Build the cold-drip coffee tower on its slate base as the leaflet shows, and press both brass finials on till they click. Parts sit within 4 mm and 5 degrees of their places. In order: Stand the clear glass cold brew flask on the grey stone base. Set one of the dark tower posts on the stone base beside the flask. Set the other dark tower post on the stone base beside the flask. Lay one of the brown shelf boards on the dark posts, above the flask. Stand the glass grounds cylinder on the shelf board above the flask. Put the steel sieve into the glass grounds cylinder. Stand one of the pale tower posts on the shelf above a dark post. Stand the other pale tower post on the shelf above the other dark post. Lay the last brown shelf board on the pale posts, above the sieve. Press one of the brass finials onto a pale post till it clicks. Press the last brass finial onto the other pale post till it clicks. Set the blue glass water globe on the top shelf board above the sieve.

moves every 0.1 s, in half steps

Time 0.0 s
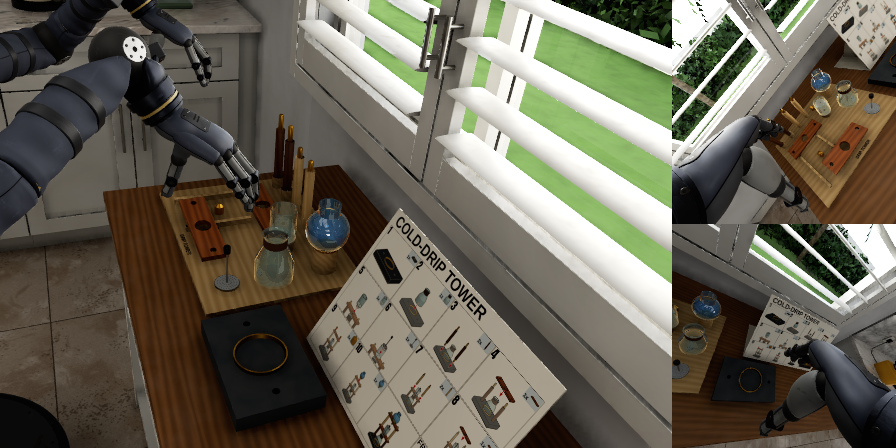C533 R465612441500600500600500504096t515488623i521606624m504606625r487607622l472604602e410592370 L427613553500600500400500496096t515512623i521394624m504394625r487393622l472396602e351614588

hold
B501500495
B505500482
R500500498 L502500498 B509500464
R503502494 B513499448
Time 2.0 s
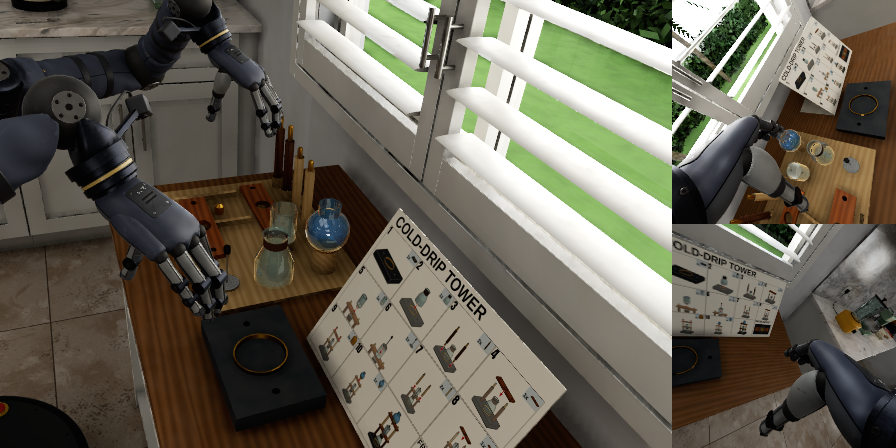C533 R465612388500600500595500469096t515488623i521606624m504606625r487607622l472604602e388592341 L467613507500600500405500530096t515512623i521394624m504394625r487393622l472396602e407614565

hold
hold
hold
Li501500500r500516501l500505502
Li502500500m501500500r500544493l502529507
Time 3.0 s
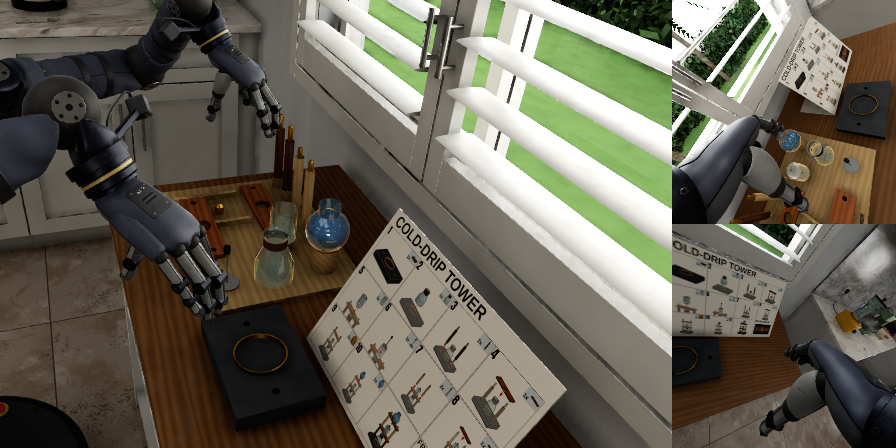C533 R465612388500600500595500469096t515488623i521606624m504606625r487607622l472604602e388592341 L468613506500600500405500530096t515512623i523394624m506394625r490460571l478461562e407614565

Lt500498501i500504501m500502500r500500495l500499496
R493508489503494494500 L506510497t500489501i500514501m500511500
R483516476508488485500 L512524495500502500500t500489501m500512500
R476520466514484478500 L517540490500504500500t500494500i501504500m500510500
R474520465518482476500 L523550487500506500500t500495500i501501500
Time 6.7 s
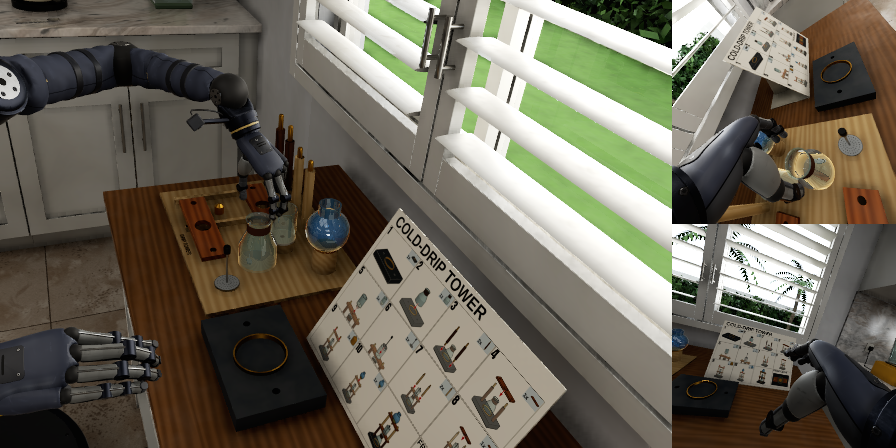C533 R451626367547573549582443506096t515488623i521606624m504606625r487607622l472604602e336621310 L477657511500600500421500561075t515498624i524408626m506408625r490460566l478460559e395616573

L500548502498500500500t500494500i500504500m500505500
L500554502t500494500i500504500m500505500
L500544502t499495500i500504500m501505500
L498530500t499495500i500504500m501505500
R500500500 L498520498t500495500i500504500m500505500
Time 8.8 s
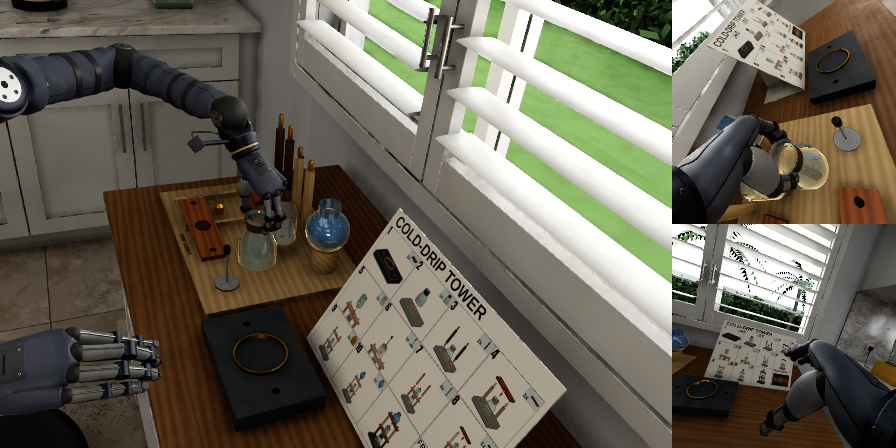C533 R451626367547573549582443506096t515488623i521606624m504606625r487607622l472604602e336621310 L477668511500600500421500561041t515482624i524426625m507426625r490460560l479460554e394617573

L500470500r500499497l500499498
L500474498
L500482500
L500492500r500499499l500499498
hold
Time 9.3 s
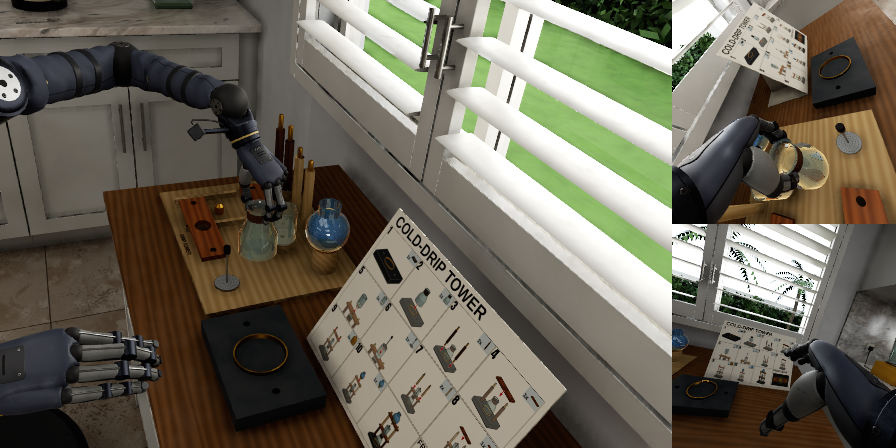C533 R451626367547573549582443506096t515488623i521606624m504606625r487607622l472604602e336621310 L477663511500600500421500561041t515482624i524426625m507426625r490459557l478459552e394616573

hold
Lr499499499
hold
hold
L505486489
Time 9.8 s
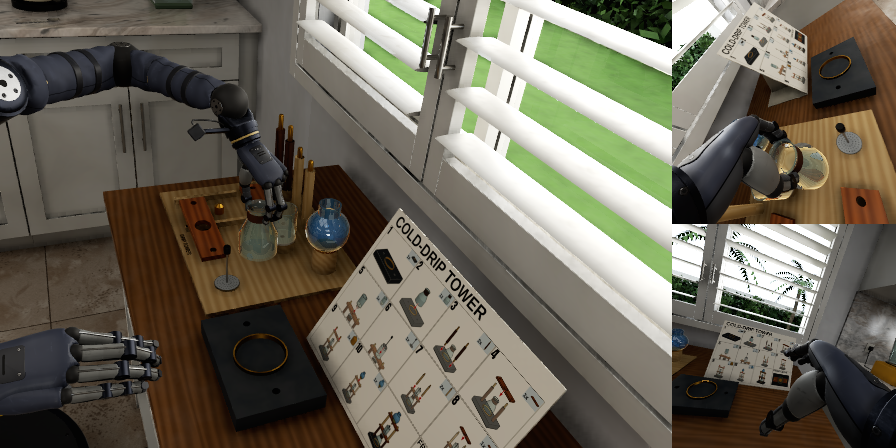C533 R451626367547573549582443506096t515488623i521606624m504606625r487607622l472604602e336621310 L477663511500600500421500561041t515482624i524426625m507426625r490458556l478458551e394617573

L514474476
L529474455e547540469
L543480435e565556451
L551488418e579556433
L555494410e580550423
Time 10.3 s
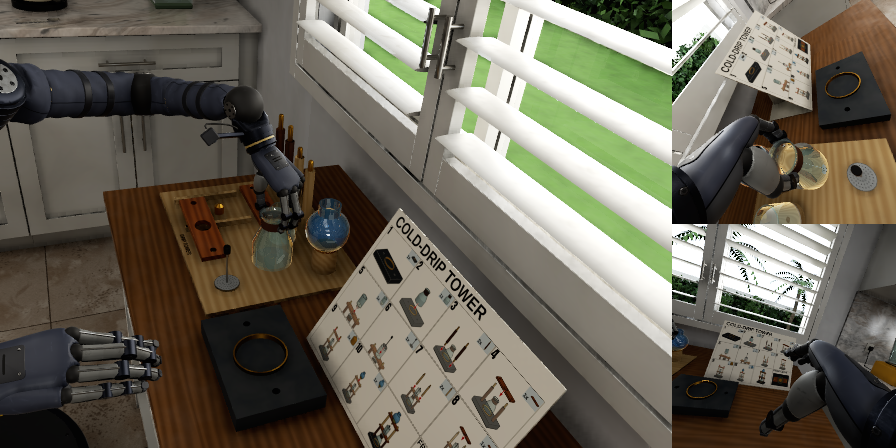C533 R451626367547573549582443506096t515488623i521606624m504606625r487607622l472604602e336621310 L487658495499600499421500561041t515482624i524426625m507426625r490458556l478458551e408628562

L550496406502500498500
L540496401
L525496399
L513498396
L499498396
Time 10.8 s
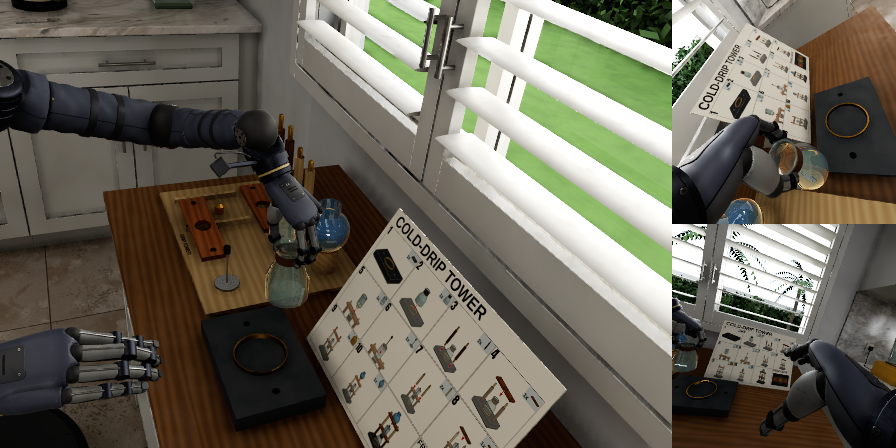C533 R451626367547573549582443506096t515488623i521606624m504606625r487607622l472604602e336621310 L495658468500600500421500561041t515482624i524426625m507426625r490458556l478458551e425635541

L487498395
L477498396
L471498401
L473502414
L477504432t503480496r500499500
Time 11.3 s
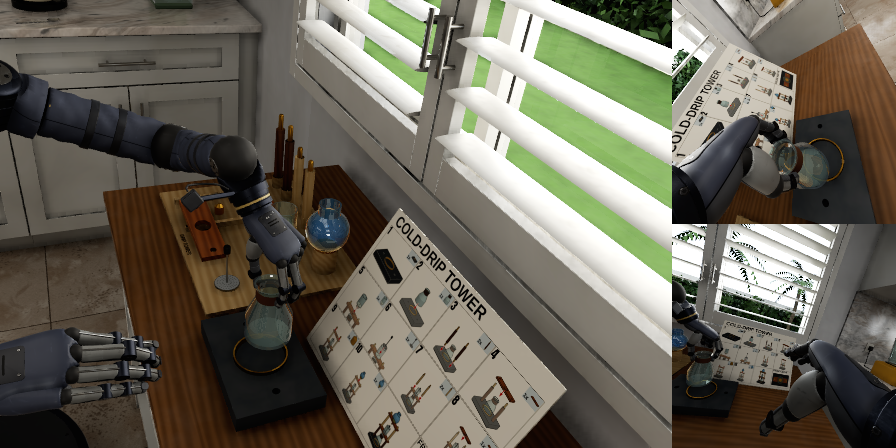C533 R451626367547573549582443506096t515488623i521606624m504606625r487607622l472604602e336621310 L489658443500600500421500561041t515482624i524426625m507426625r490458556l478458551e432638524

L483508454
L491508473
L495506488
L498504496
hold
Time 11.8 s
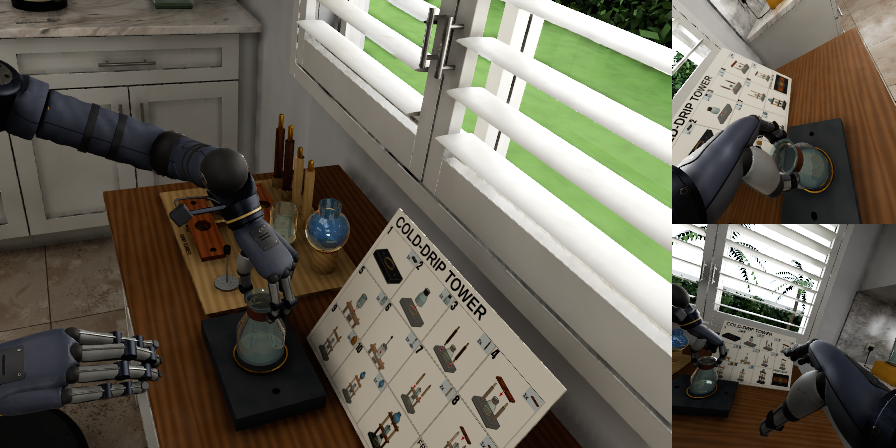C533 R451626367547573549582443506096t515488623i521606624m504606625r487607622l472604602e336621310 L487660437500600500421500561041t516482624i524426625m507426625r490457556l478458551e433640519

hold
hold
L500502500
L502506502
L500510502t501480496
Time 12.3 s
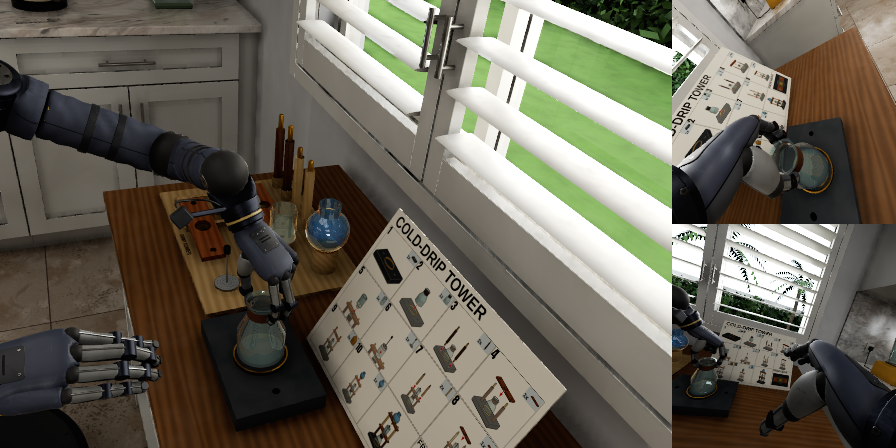C533 R451626367547573549582443506096t515488623i521606624m504606625r487607622l472604602e336621310 L487661437500600500421500561041t516482624i524426625m507426625r490457556l478458551e433640519

L500512502
L500516500
L500518500
L498512500
hold
hold
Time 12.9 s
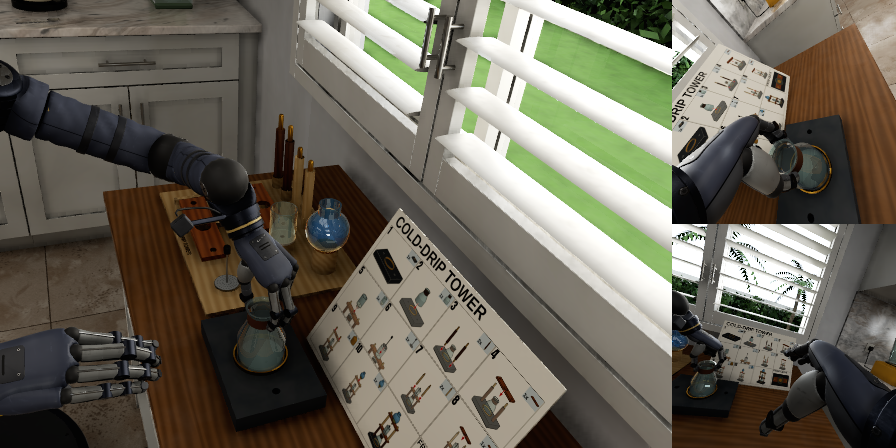C533 R451626367547573549582443506096t515488623i521606624m504606625r487607622l472604602e336621310 L487664437500600500421500561041t515482624i524426625m507426625r490457556l478458551e432642519

hold
Lt500490498i499505499m500505499
Lt500499500i500500501m500501500
Lt500501500i500499500m500499500
Lt500502500i500497500m500497500
Lt500503500i500496500m500496500
Lt500508500i500492500m500492500r500501502l500501501
Lt500510500i500490500m500490500r500500504l501502505
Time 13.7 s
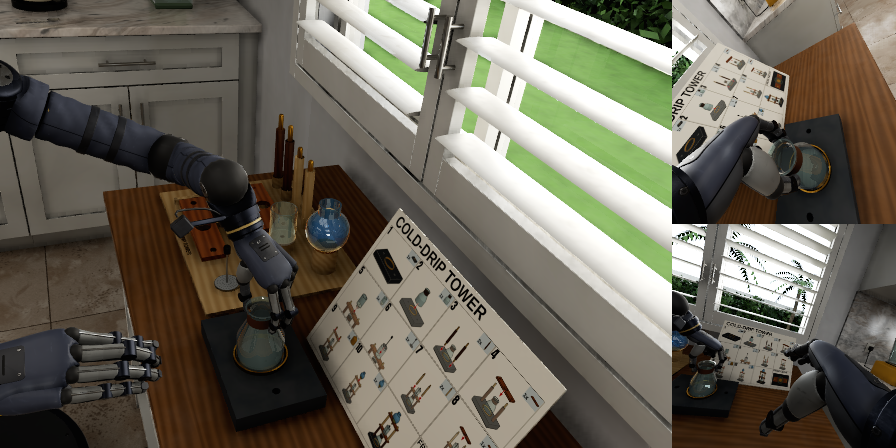C533 R451626367547573549582443506096t515488623i521606624m504606625r487607622l472604602e336621310 L487665437500600500421500561052t515487624i524420626m507420625r490457557l478459551e432642519

Li500492500r500501504l500501504
Lr500503504l501502504
Lr500502504l501501504
L500500500r500501505l501500504
hold
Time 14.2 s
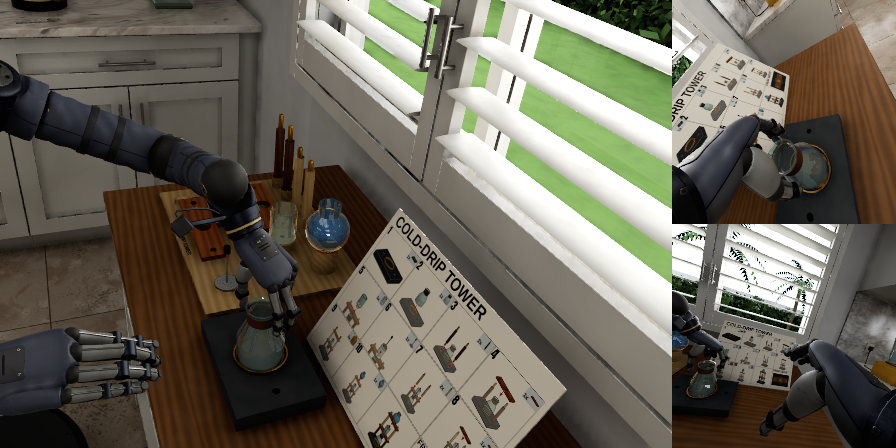C533 R451626367547573549582443506096t515488623i521606624m504606625r487607622l472604602e336621310 L487665437500600500421500561067t515494624i524413626m507412625r490460564l479461558e432642519

hold
Ll500500501
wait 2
L500488500
L500476502
L501458506e510474503
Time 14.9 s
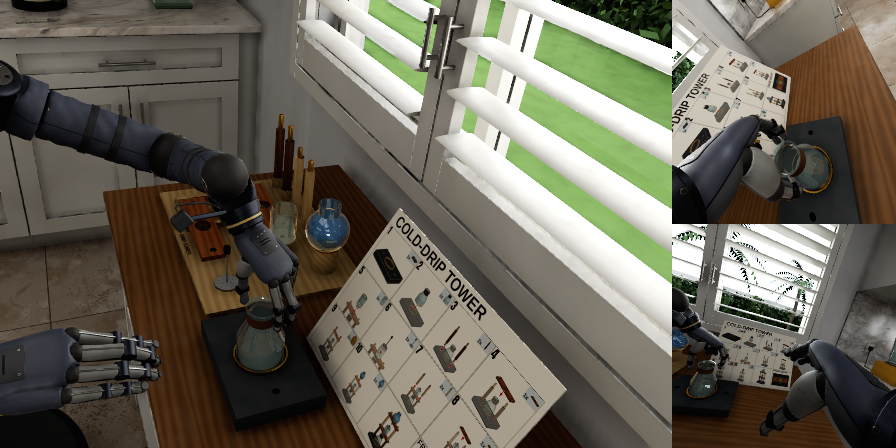C533 R451626367547573549582443506096t515488623i521606624m504606625r487607622l472604602e336621310 L487661438500600500421500561067t515495624i524413626m507412625r490460566l479461560e432641519

L500448516
L499446548500498500500
L499456581
L501468600500498500500
L499476607500496500500
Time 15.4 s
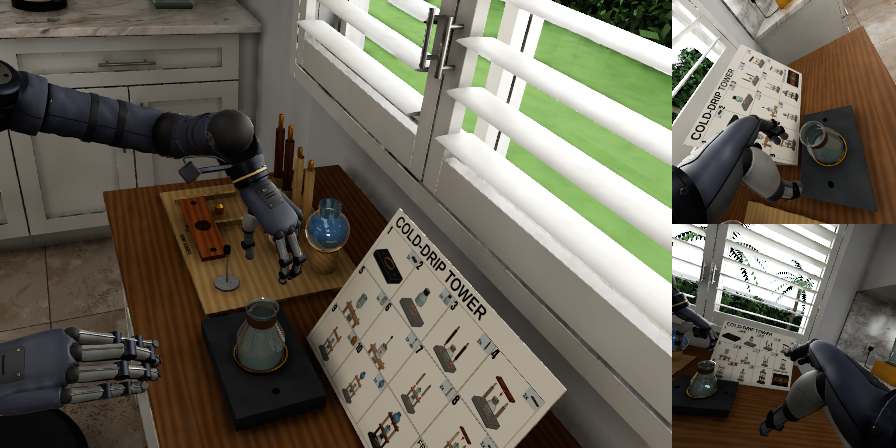C533 R451626367547573549582443506096t515488623i521606624m504606625r487607622l472604602e336621310 L487650455501600500420501560067t515495624i524413626m507412625r490460566l479461560e431635530

L500478609
L500478609500496502500
L499478607500496502500
L497478607500496500500
L500478609500496500500
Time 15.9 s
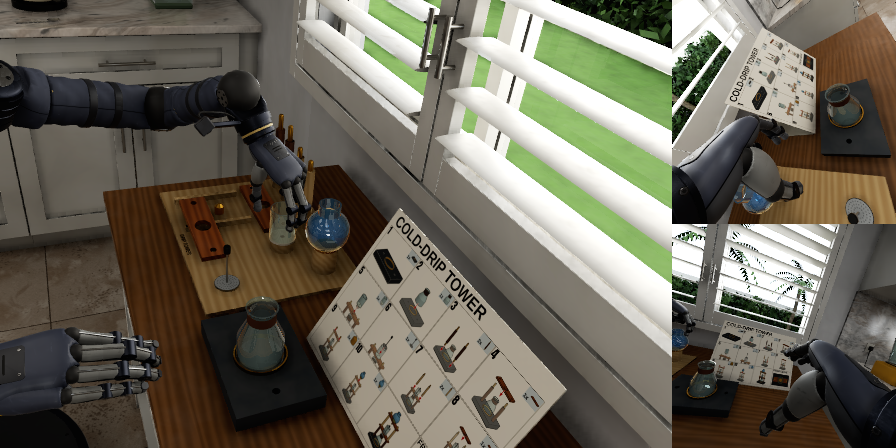C533 R451626367547573549582443506096t515488623i521606624m504606625r487607622l472604602e336621310 L487644484501600500418501557067t515495624i524413626m507412625r490460566l479461560e420630550

L500478609500496502500
L500478609500494502500
L500480609502494500500
L499480607502496500500e453462545
L499478607500496500500e452460541
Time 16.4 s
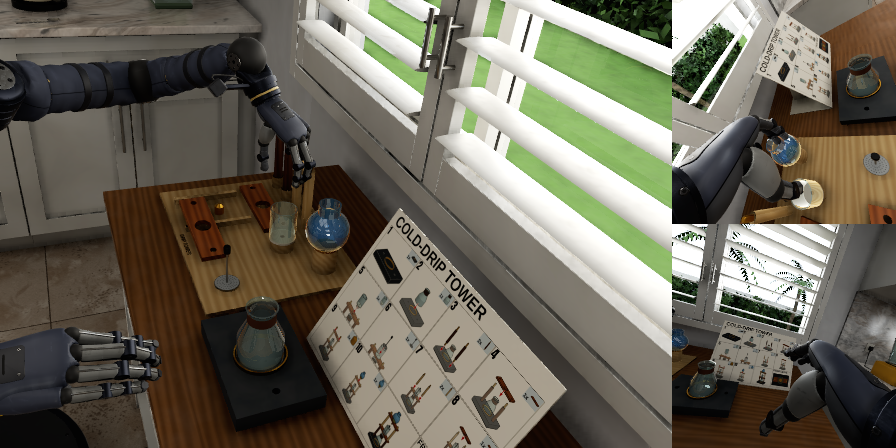C533 R451626367547573549582443506096t515488623i521606624m504606625r487607622l472604602e336621310 L487638513500600500415500553067t515495624i524413626m507412625r490460566l479461560e407622565

L500478609500494500500
L500478609500494500500
L500478609
L499478607500496500500
L499480607500496502500
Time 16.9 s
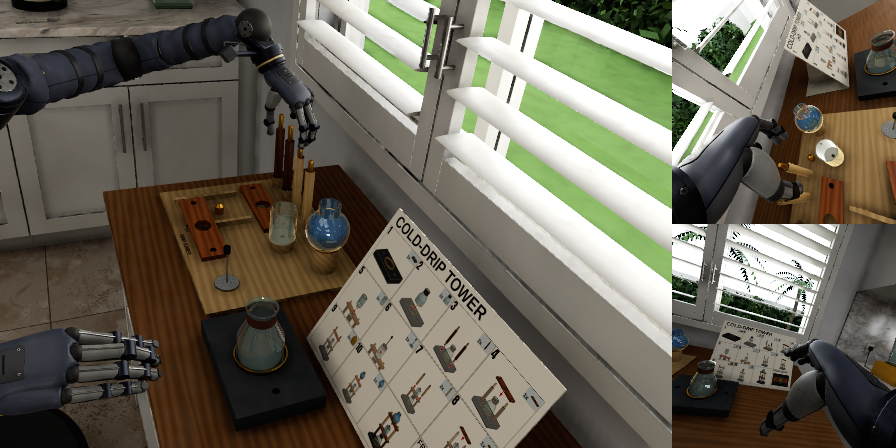C533 R451626367547573549582443506096t515488623i521606624m504606625r487607622l472604602e336621310 L487632542500600500413500550067t515495624i524413626m507412625r490460566l479461560e396613572

L500478609500496502500
L499478607500496500500
L499480607502496500500
L499482601
L500490591502498500500
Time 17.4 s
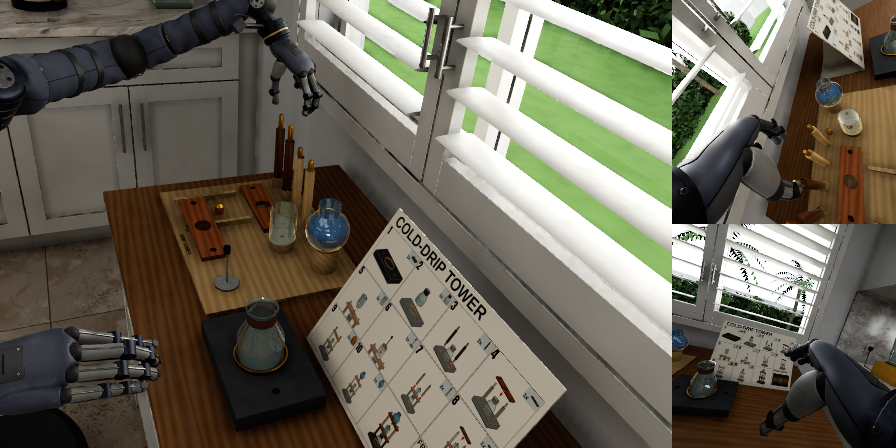C533 R451626367547573549582443506096t515488623i521606624m504606625r487607622l472604602e336621310 L487627570500600500412500547067t515495624i524413626m507412625r490460566l479461560e397612572

L501506562
L499520532
L500518514
L501508506
L502502500500500500500
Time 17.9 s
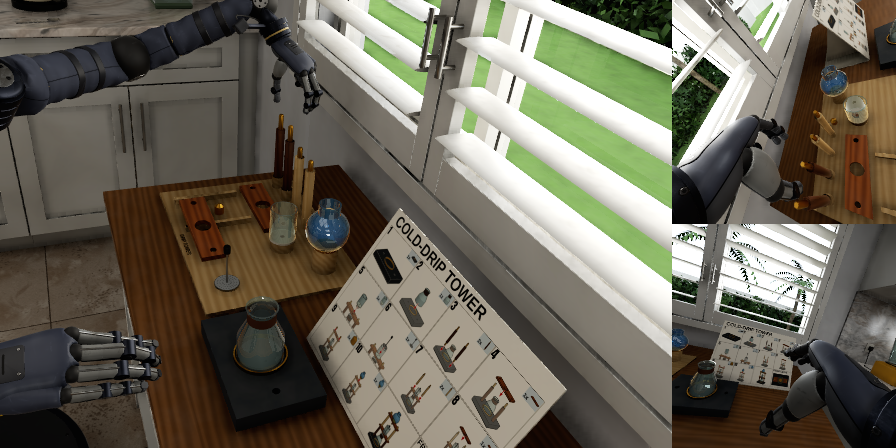C533 R451626367547573549582443506096t515488623i521606624m504606625r487607622l472604602e336621310 L487630578500600500412500547067t515495624i524413626m507412625r490460566l479461560e398613571

L500502500
hold
hold
hold
L500526498t500494500i500504500m500505500
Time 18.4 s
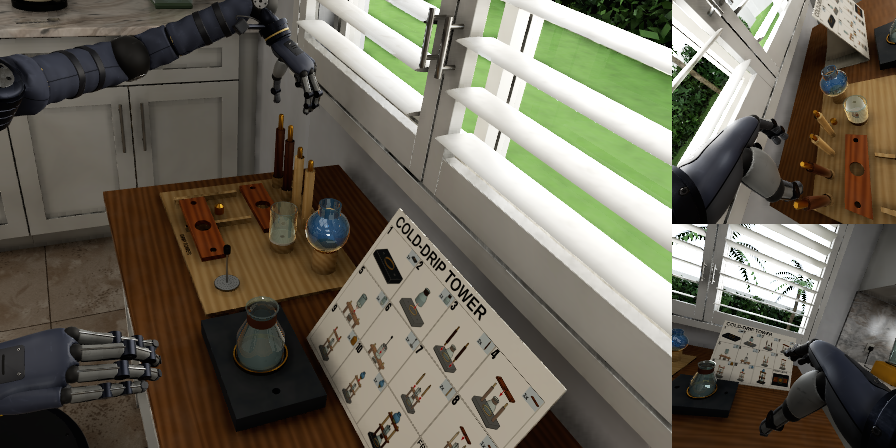C533 R451626367547573549582443506096t515488623i521606624m504606625r487607622l472604602e336621310 L487631578500600500412500547067t515494624i524413626m507413625r490460566l479461560e398613571

L500552498
L498560502t500494500i500504500m500505500
L498556502t500495500i500505500m500505500
L498552500t500496500i500505500m500505500
L498546500t500496500i500505500m500505500
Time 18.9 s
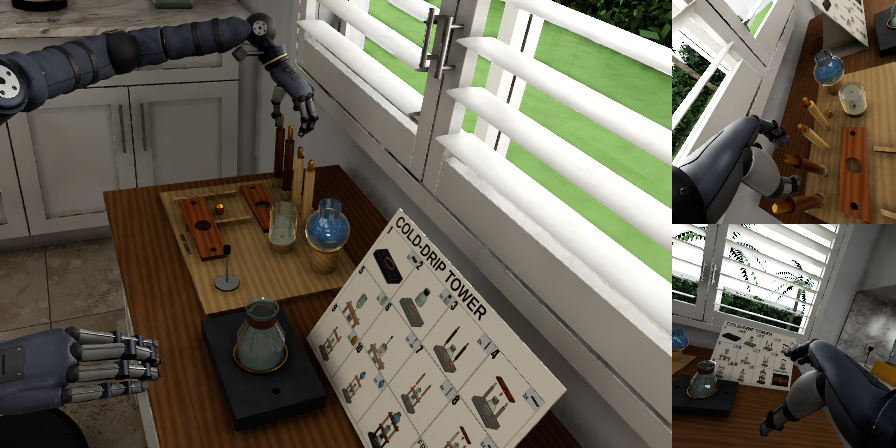C533 R451626367547573549582443506096t515488623i521606624m504606625r487607622l472604602e336621310 L487646578500600500412500547050t515486624i524420626m507421625r490460566l479461560e392611574

L500540500t500496500i500505500m500505500
L500538500t500496500i500505500m500505500
L500532500t500496500i500506500m500505500
L498526500t500496500i500506500m500505500
L500518500t500496500i500506500m500505500
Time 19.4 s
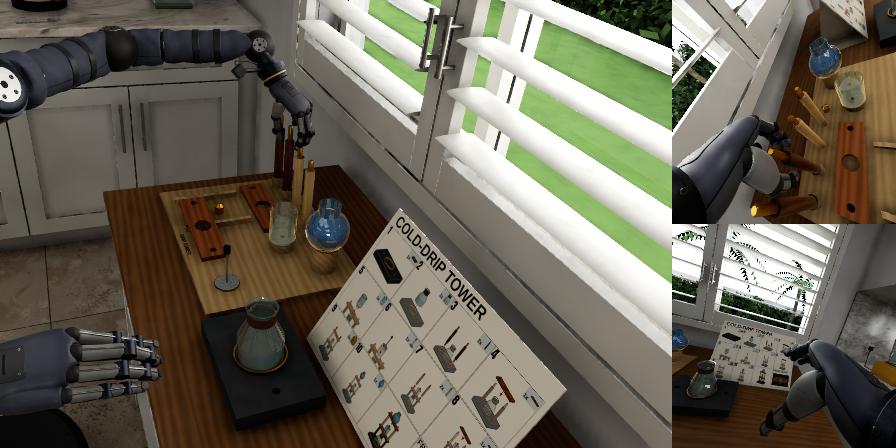C533 R451626367547573549582443506096t515488623i521606624m504606625r487607622l472604602e336621310 L487655578500600500412500547036t515480624i524429626m507429625r490460566l479461560e390609575

L500514500t500496500i500506500m500505500
Lt500496500i500506500m500505500
Lt500496500i500506500m500505500
Lt500496500i500506500m500505500
Lt499496500i500506500m500505500
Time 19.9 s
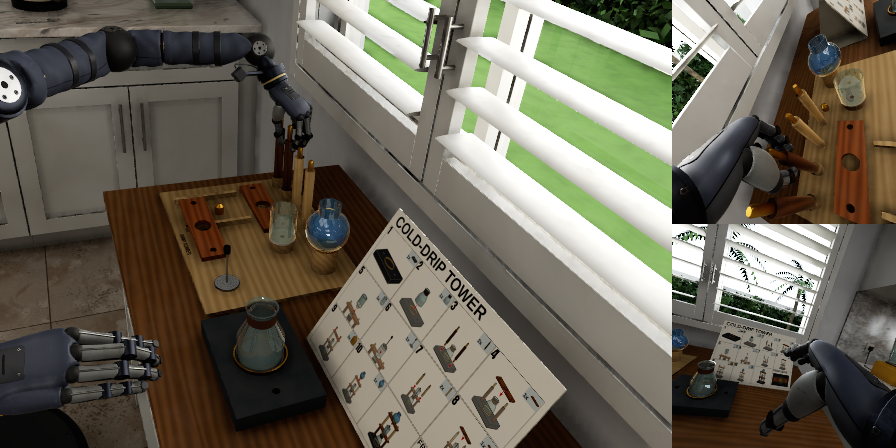C533 R451626367547573549582443506096t515488623i521606624m504606625r487607622l472604602e336621310 L487656578500600500412500547021t516474624i524439626m507437625r490460566l479461560e390609575

Lt499496500i500506499m500505500
Lt500496500i499507499m500505500
Lt500501500i499501500m500505500
Lt501494499i499502499m500501499
Lt501487497i499504498m499502498r500500497l500500497
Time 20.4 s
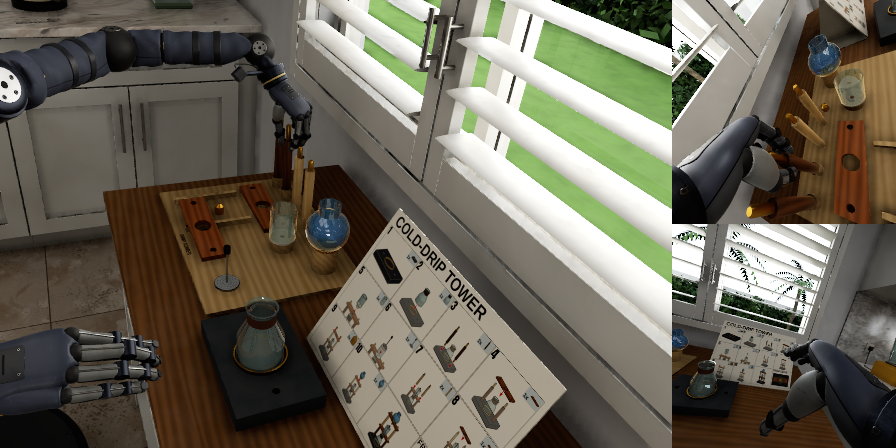C533 R451626367547573549582443506096t515488623i521606624m504606625r487607622l472604602e336621310 L487656578500600500412500547017t515473625i524442625m507441625r490460566l479461560e390609575

Lt501485496i499506498m499503498l501500497
Lm500505498r500500497
Li499508498m500507498r500500497l501499498
L500492500t501488497i498509497m500507497l501500498
L500480500t501487497r500500497l500500498
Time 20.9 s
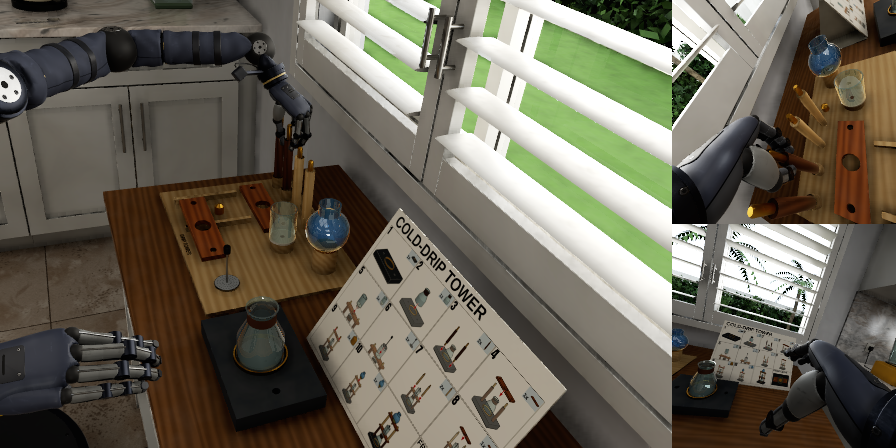C533 R451626367547573549582443506096t515488623i521606624m504606625r487607622l472604602e336621310 L487655578500600500412500547015t514471624i524442626m506441625r490460561l479460555e390609575

L500462500r500500497l500500498
L498450500t502485496l500500498
L498448498r500499498l500499498
L500458498500500502500r500499498l500499498
L500476500
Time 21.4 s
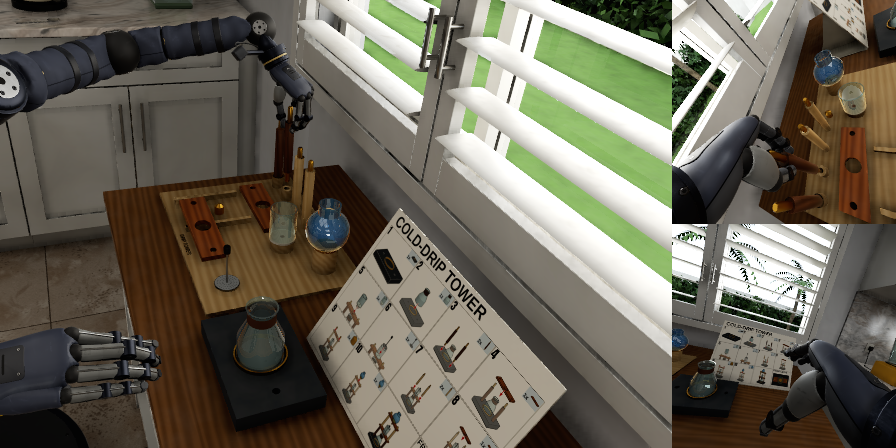C533 R451626367547573549582443506096t515488623i521606624m504606625r487607622l472604602e336621310 L487644578500600500412500547015t514471624i524442626m506441625r490459557l478459552e392611574

hold
Lr500499499l500499499
hold
Ll501500502
hold
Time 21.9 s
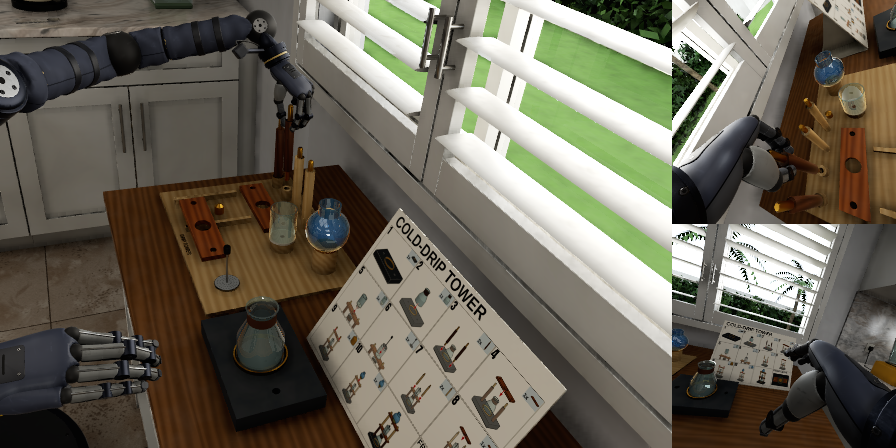C533 R451626367547573549582443506096t515488623i521606624m504606625r487607622l472604602e336621310 L487643578499600500412499547015t514471624i524442626m506441625r490458556l479459552e392611574

hold
Ll501501502
hold
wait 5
L500478500
L500456498
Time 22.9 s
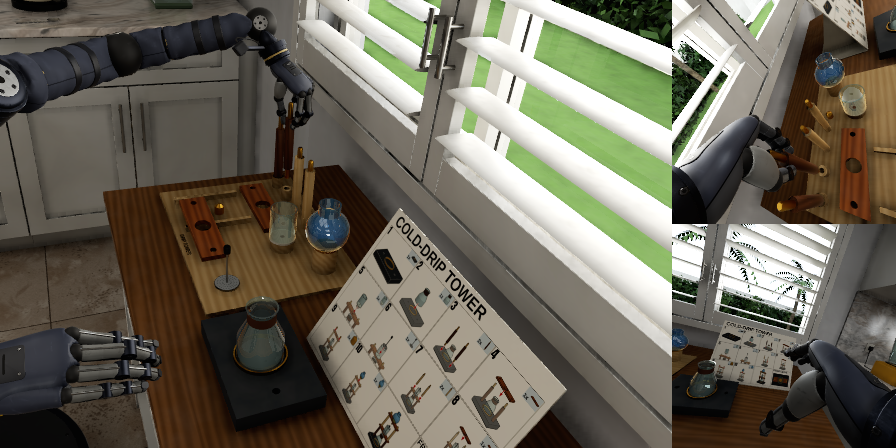C533 R451626367547573549582443506096t515488623i521606624m504606625r487607622l472604602e336621310 L487640578499600500412499547015t514471624i524442626m506441625r490458557l479460554e393612574

L499434490
L497420476
L492424449
L487440421500502500500e492488505
L481464401
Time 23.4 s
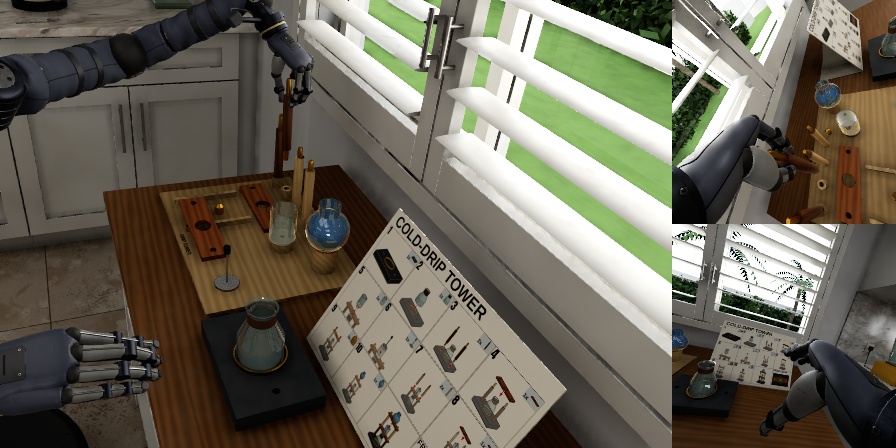C533 R451626367547573549582443506096t515488623i521606624m504606625r487607622l472604602e336621310 L485623565500600500412500547015t514471624i524442626m506441625r490458557l479460554e396612572

L480482393500502500500
L482494391498504500500
L484494391498504500500
L484494391
L484492389498504500500
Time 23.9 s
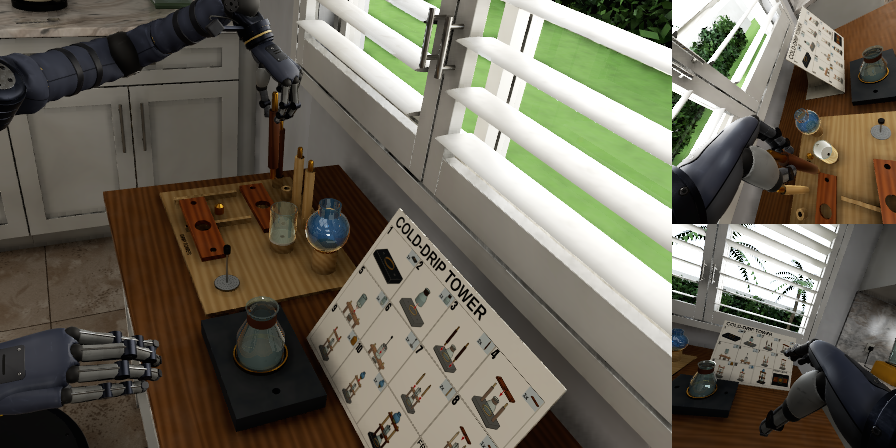C533 R451626367547573549582443506096t515488623i521606624m504606625r487607622l472604602e336621310 L480621536500600501413499549014t514471624i524442626m506442625r490458557l479460554e395611573

L486494389
L490494390500504500500
L494494390500504500500
L496494390498504500500
L500494389498504502500
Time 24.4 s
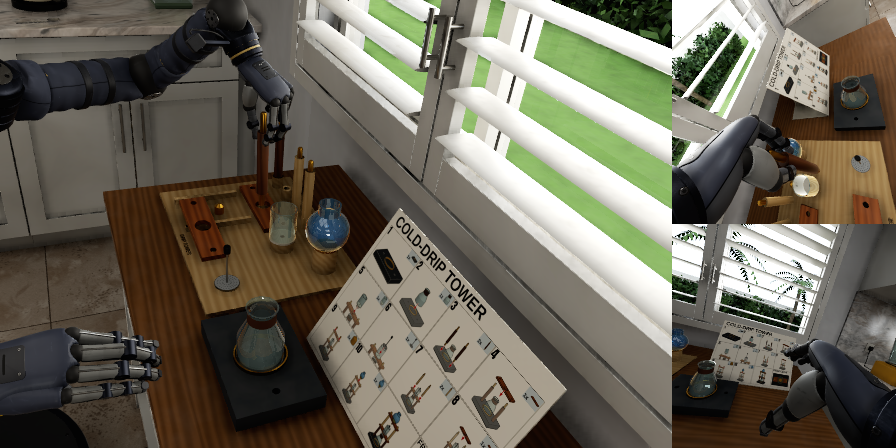C533 R451626367547573549582443506096t515488623i521606624m504606625r487607622l472604602e336621310 L478620506499600500415500552014t514471624i524442626m506442625r490458557l479460554e409618564

L502494389500506502500
L506492389
L510494390500504500500
L514494392500504498500
L516494392500504498500e552494424
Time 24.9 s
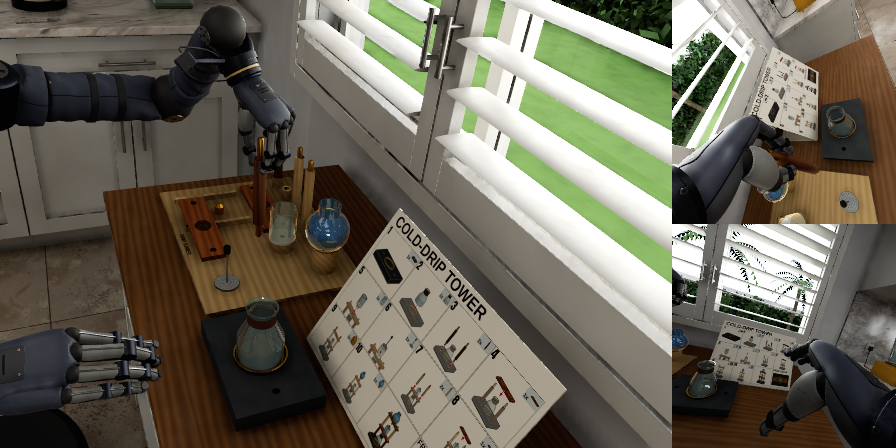C533 R451626367547573549582443506096t515488623i521606624m504606625r487607622l472604602e336621310 L481618477499600500417499556014t514471624i524442626m506442625r490458557l479460554e427621544

L521494393500504500500e549488418
L523494393498504500500e545486415
L527494393498504500500
L529492394500504500500
L529492394
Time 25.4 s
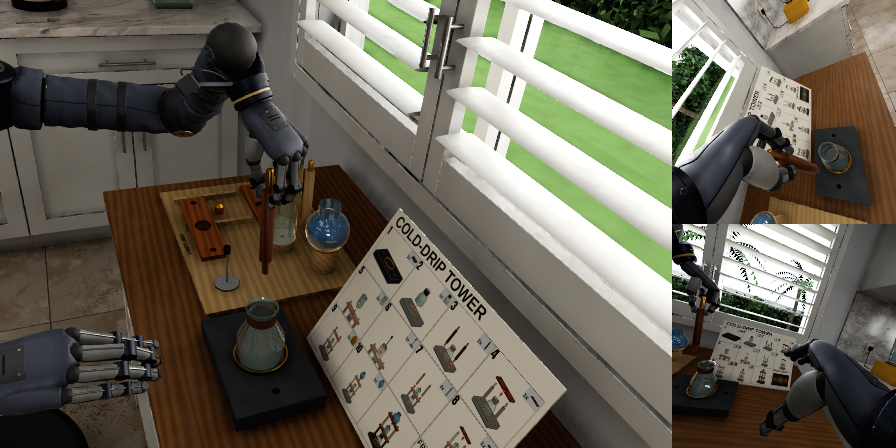C533 R451626367547573549582443506096t515488623i521606624m504606625r487607622l472604602e336621310 L487616448498600500419498559014t514471624i524442626m506442625r490458557l479460554e438617521

L529494394500502498500
L529498394498504498500
L527506398
L525532411500502498500
L521562429500502498500
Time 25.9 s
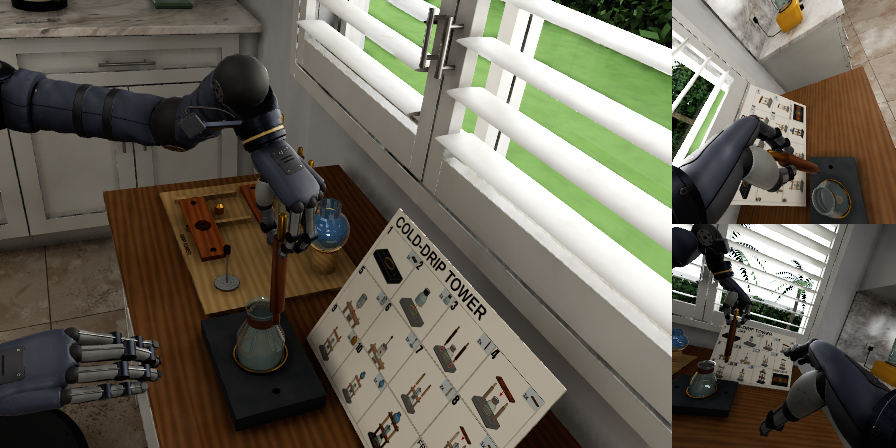C533 R451626367547573549582443506096t515488623i521606624m504606625r487607622l472604602e336621310 L494621422498600501421498561014t514471624i524442626m506442625r490458557l479460554e442613497

L514590458
L506602485
L502596500e492554521
L500578502e494540517
L498554500
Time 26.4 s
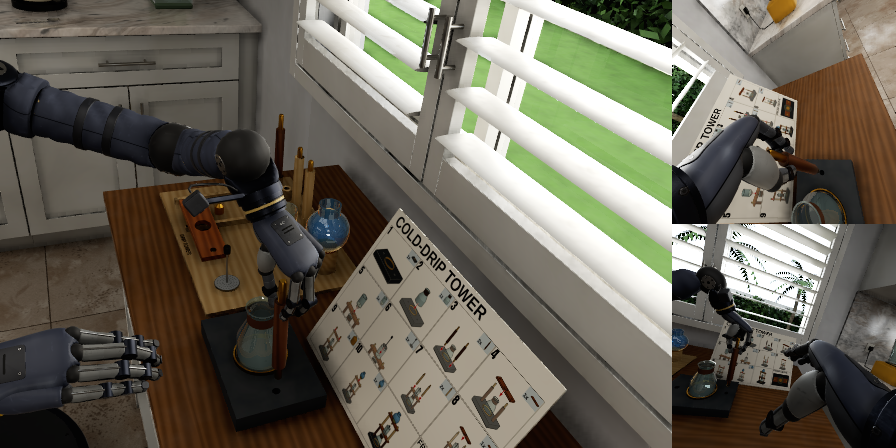C533 R451626367547573549582443506096t515488623i521606624m504606625r487607622l472604602e336620310 L496644418499600500421499561014t514471624i524442626m506442625r490458557l479460554e440625497

L498534500
L500516502
L500506502
hold
hold
hold
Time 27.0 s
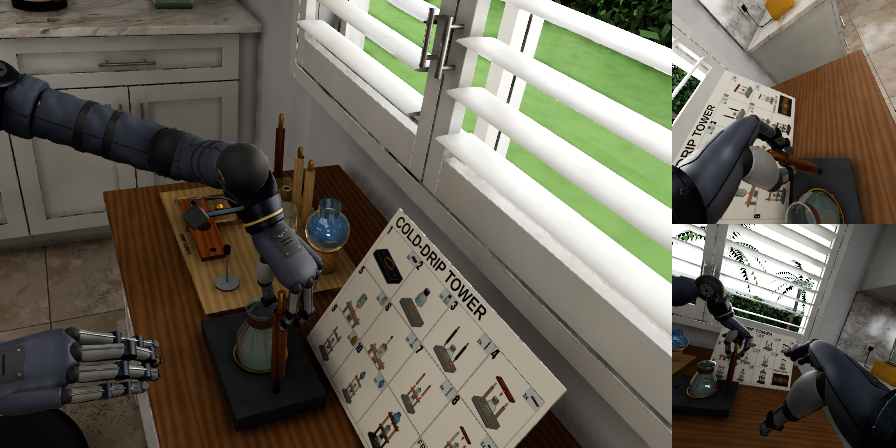C533 R451626367547573549582443506096t515488623i521606624m504606625r487607622l472604602e336621310 L496647418499600500421499561014t514471624i524442626m506442625r490458557l479460554e439628498

L500500500
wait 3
L500502502500500502500
L500504502
L500508502
L500512502
